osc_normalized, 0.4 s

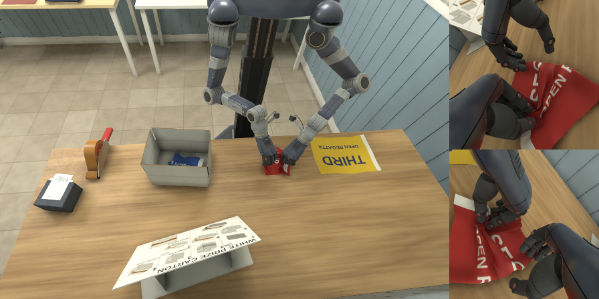R 449 -2 844, 0 0 -100, 88 48 0, 44, tips 15 18 125, 21 76 125, 4 77 126, -13 77 122, -28 78 109. L 452 99 821, 0 0 -100, -62 78 0, 1, tips 17 -35 125, 22 -52 126, 3 -50 126, -13 -47 122, -28 -49 109. Base. Camera 979 -261 1745, -54 5 -84, 5 100 3

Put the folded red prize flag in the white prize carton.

[-0.042, 0.008, 0.032, 0.008, -0.006, -0.157, 0.08, 0.000, 0.000, 0.000, 0.000, 0.000, 0.000, 0.000, 0.000, 0.000, 0.000, 0.000, 0.000, 0.000, 0.000, 0.000, 0.000, 0.000, 0.000, 0.000, 0.000, 0.000, 1.00, 0.000, 0.000, 0.000, 0.000, 0.000, 0.000, 0.000, 0.000, 0.000, 0.000, 0.000, 0.000, 0.000, 0.000, 0.000, 0.000, 0.000, 0.000]
